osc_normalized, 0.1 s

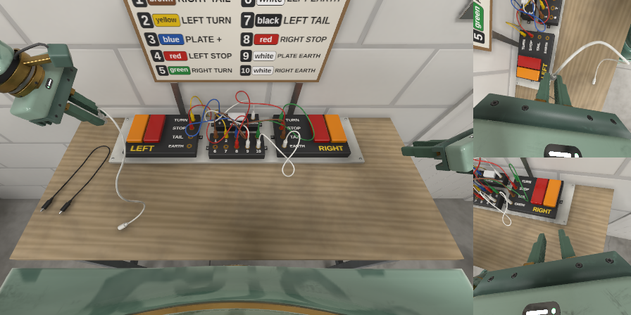R 385 -402 210, 56 24 -79, 41 -91 1, 26. L 420 293 276, 24 -31 -92, -96 4 -26, 11. Base. Head 0 57. Camera 107 0 606, 54 0 -84, 0 -100 0

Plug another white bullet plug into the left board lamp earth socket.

[0.000, 0.000, 0.000, 0.000, 0.000, 0.000, 0.53, 0.055, -0.058, -0.118, -0.082, 0.041, 0.066, 1.00, 0.000, 0.000, 0.000, 0.000, 0.000]
